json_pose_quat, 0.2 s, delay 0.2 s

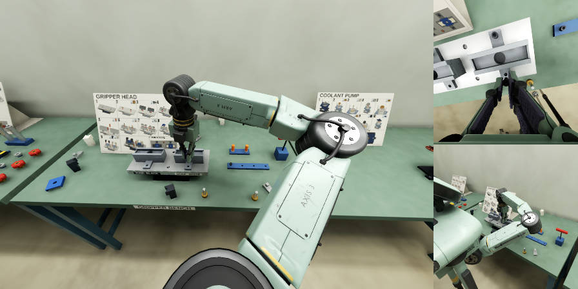R 624 123 149, 1 6 -100, -25 -97 -6, 10. Base. Head 1 41. Camera 241 2 537, 76 2 -66, 2 -100 0
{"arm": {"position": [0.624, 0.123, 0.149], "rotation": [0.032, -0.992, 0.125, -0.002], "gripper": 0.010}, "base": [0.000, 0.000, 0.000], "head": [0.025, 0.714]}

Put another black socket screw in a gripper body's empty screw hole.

{"arm": {"position": [0.623, 0.127, 0.144], "rotation": [0.036, -0.991, 0.128, -0.002], "gripper": 0.000}}
